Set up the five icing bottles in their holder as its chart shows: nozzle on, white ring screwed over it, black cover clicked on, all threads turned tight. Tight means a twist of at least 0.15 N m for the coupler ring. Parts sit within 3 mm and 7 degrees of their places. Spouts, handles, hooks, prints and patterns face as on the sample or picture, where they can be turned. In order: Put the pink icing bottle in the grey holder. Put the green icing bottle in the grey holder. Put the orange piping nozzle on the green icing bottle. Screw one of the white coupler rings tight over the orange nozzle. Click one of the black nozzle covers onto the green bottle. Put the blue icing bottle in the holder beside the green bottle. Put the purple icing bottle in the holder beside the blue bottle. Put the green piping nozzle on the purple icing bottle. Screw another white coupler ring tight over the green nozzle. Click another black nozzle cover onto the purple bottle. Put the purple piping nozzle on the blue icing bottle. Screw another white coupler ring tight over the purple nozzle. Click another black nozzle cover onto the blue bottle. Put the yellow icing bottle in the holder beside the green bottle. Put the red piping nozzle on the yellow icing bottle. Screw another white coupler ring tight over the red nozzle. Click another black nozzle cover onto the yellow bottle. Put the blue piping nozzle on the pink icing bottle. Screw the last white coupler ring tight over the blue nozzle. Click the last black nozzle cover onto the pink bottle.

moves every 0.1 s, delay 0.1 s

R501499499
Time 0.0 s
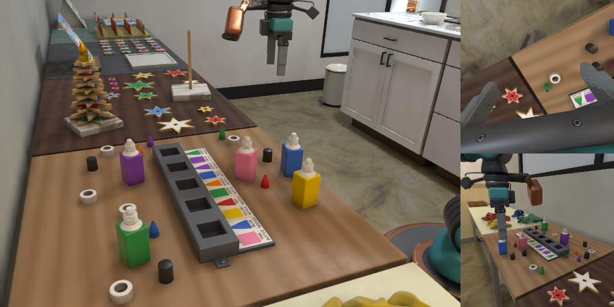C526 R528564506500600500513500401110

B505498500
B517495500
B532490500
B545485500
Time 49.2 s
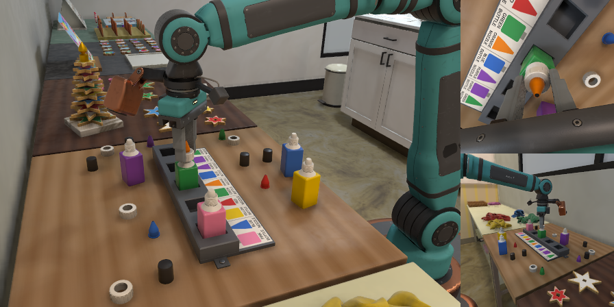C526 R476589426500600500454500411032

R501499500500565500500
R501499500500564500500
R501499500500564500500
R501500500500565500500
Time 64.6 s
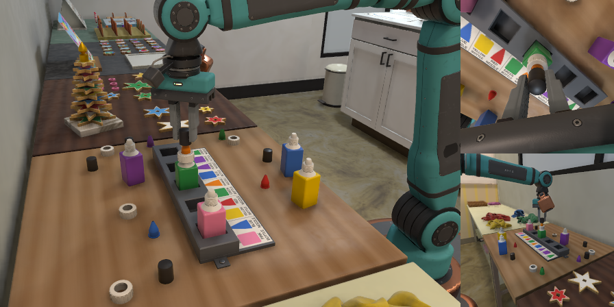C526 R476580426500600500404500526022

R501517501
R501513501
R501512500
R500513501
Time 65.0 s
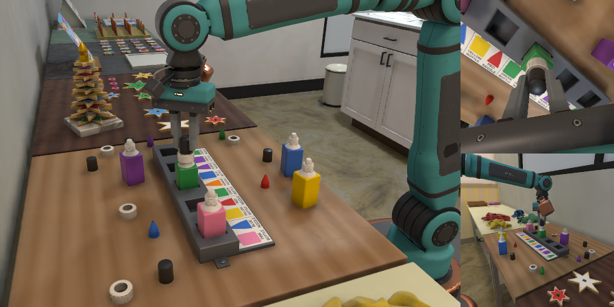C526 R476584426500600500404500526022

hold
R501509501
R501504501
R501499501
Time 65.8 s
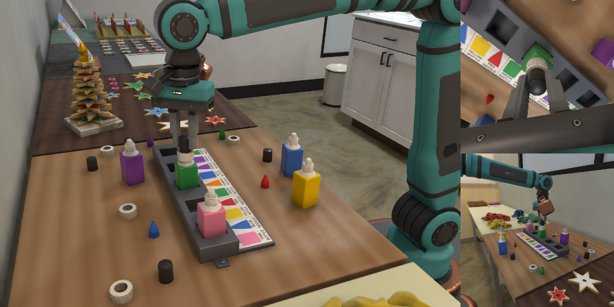C526 R476583426500600500404500526022

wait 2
R501498501
hold
R501499501
R501502501
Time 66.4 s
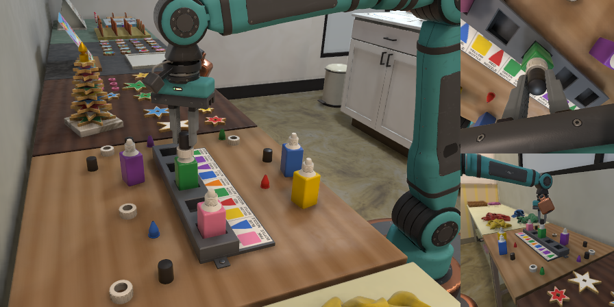C526 R476581426500600500404500526022

R501505500
R501506500
R501504500
R501502501
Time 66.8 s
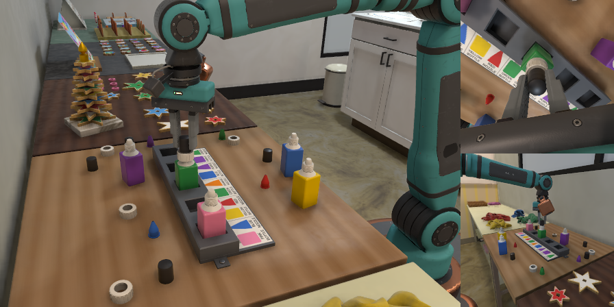C526 R476584426500600500404500526022

R501500501500500500517
hold
hold
hold
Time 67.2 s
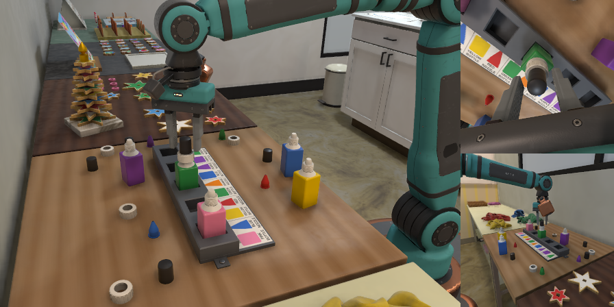C526 R476584426500600500404500526039

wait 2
R501494500500499500500
R501488500500498500500
R501480501500497500500
R503475502500495500500
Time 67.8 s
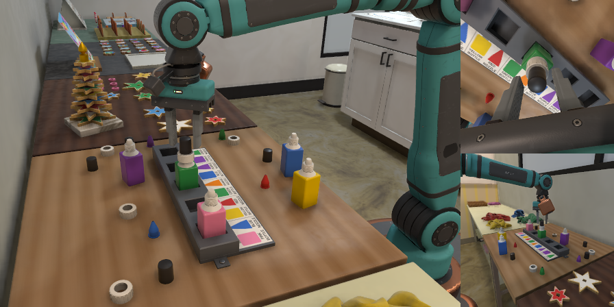C526 R476582426500600500403500525039

R509476505500494500500
R519480508500493500520
R533487515500492500500
R544493520500491501500
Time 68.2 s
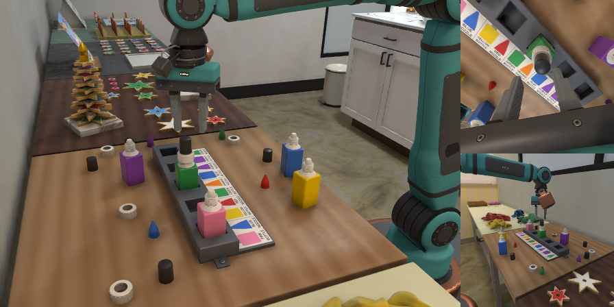C526 R480574428500600500402500517050

R553500524500491501500
R556503525500491500500
R557506526500491499500
R557508526500491499500
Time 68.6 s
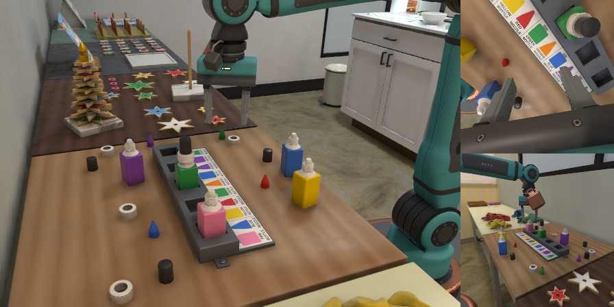C526 R499574436500600500400500506059

R557510526500491500500
R556511525500491500500
R552512523500491500500
R546512521500492500500
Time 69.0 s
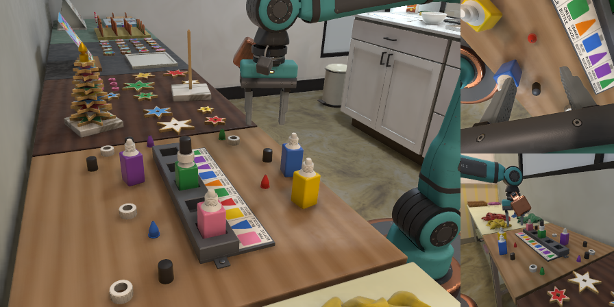C526 R519578446500600499400500494059

R538511517501493500500
R530509514501494500500
R520508509
R512506506500497500500
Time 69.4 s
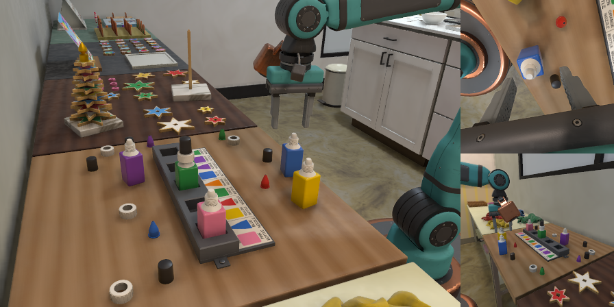C526 R533583452500600500401500485059

hold
R502501501
R501499500
hold
hold
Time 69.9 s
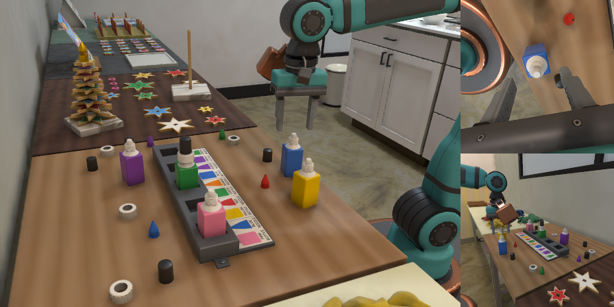C526 R534584453500600500401500483059

R501504500
R501510500
R501521500
R501528500
R501531500
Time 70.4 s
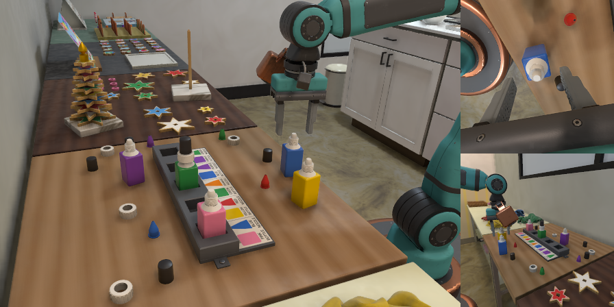C526 R534589453500600500401500483059

R501527500
R501520500
R501513500
R501506500
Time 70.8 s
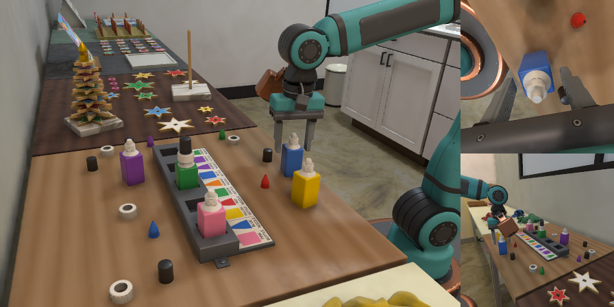C526 R534598453500600500401500483059

hold
hold
R501499500500500500477
hold
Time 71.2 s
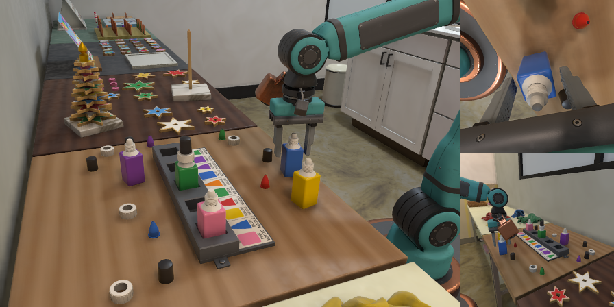C526 R534600453500600500401500483059

hold
hold
hold
R501499500500500500496
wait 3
R497496500500499500500
R493492499
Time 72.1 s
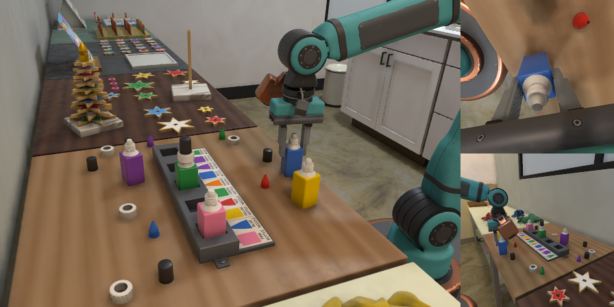C526 R535600453500600500401500483039

R482488498500498500500
R472486497500498500500
R459484495500497500500
R450484494500496500500
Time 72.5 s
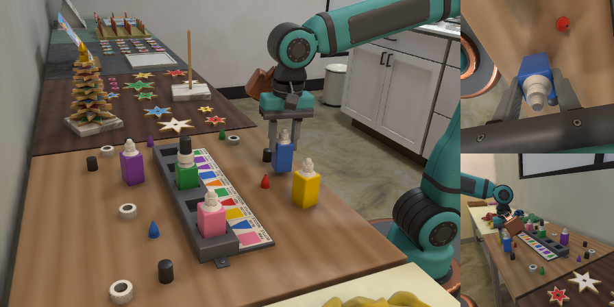C526 R527596452500600500402500481039

R444484493500496500500
R443486493500495500500
R442487493500495501500
R443488493500495501500
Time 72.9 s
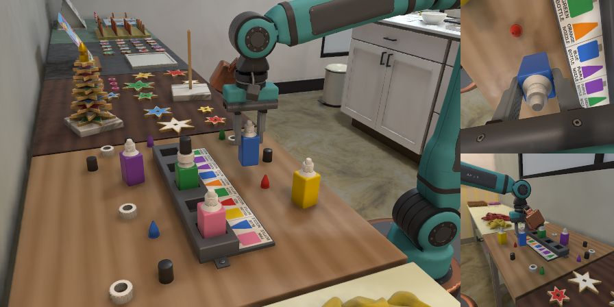C526 R506591449501600500403501475039

R442489493500496501500
R443491493500496500500
R447494494500496500500
R453497495499496501500
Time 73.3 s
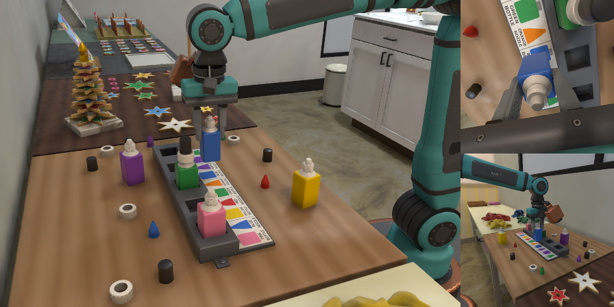C526 R485588446501600500405501470039

R462499496499496501500
R471501497500497501500
R481503498500498500500
R490505499
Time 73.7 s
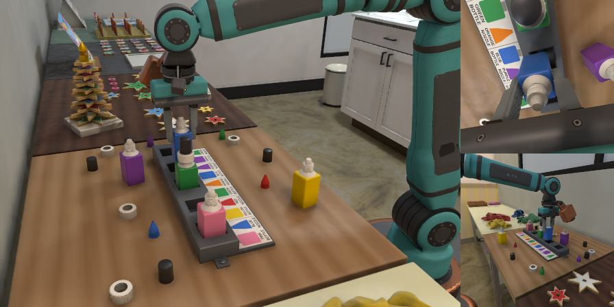C526 R471588445500600500406500465039

R497503500500499501500
R500501500
hold
hold
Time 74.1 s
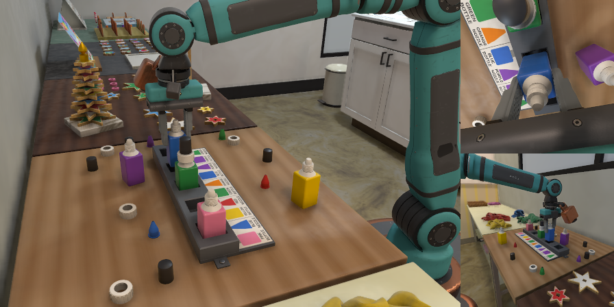C526 R469590444500600500407500464039

hold
R501503500
R501509500
R501515500
R501517500
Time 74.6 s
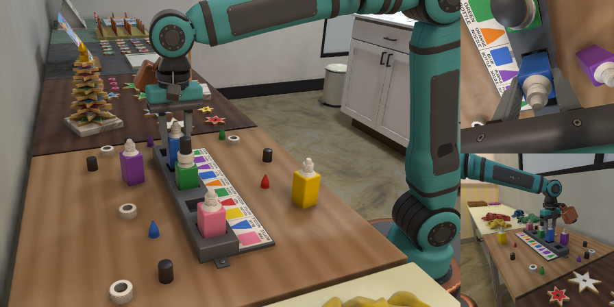C526 R469591444500600500407500464039

R501515501
R501511501
R501505500
R501502500500500500517
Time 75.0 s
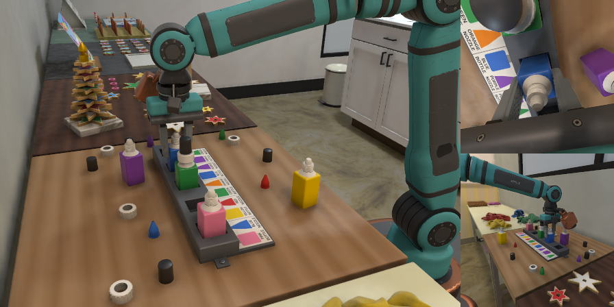C526 R469597444500600500407500464039

R501500500
hold
hold
hold
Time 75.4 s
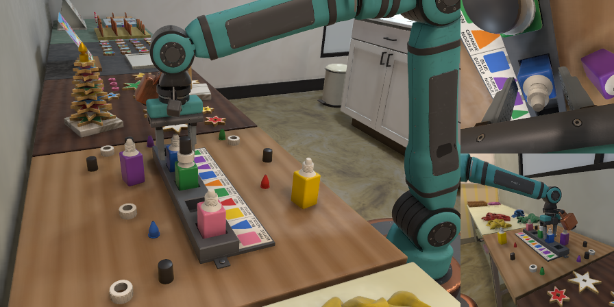C526 R469598444500600500407500464056

hold
R501494500
R501487500
R501476500
R500468500
R497465500500499500500
